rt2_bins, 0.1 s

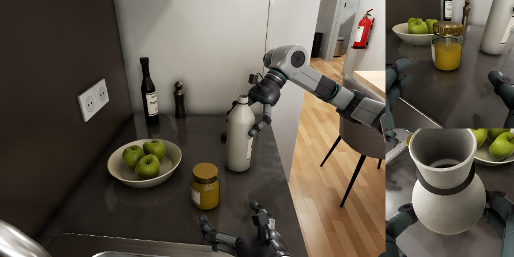R 511 -348 139, 56 45 -69, 64 -77 1, 67, tips 0 -43 145, 12 41 146, -12 41 147. L 540 -82 60, 48 -85 -20, -87 -49 0, 105, tips 0 62 145, 12 -60 146, -12 -60 146. Camera 550 315 492, 14 -87 -48, -99 -13 -4

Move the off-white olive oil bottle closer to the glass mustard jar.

0 128 128 127 128 128 128 150 128 122 130 128 134 130 128 134 130 128 128 128 128 128 128 47 128 126 128 128 130 128 128 130 128
